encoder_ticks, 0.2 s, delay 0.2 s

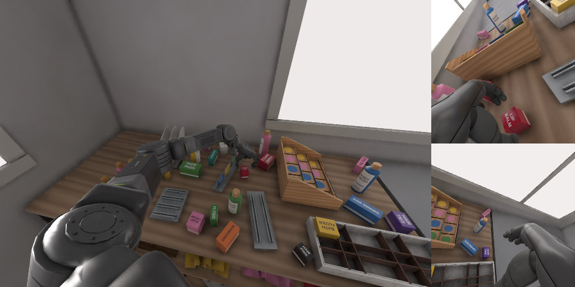R joints 109 33 -75 81 -106 91 -134, 572 -164 448, 0 0 -100, 100 0 0, 96, tips 15 -12 123, 21 106 124, 4 106 125, -13 107 122, -28 104 102. L joints 60 48 -61 64 93 -55 -39, 583 334 76, 0 0 -100, -73 68 0, 61, tips 15 -8 124, 23 -85 126, 7 -84 125, -10 -40 66, -21 -39 60. Torso joints 335. Base. Head 42 36. Camera 65 60 642, 59 54 -60, 67 -74 -1
3285,2420,1189,2966,837,3083,522,96,15,-12,123,21,106,124,4,106,125,-13,107,122,-28,104,102,2727,2598,1353,2777,3101,1426,1599,61,15,-8,124,23,-85,126,7,-84,125,-10,-40,66,-21,-39,60,335,0,0,2048,2525,2458

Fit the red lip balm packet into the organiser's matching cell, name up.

3285,2420,1189,2967,837,3083,522,96,15,-12,123,21,106,124,4,106,125,-13,107,122,-28,104,102,2706,2584,1357,2751,3104,1444,1574,52,15,-14,124,24,-81,126,7,-80,125,-10,-40,65,-21,-39,59,335,0,0,2048,2525,2458
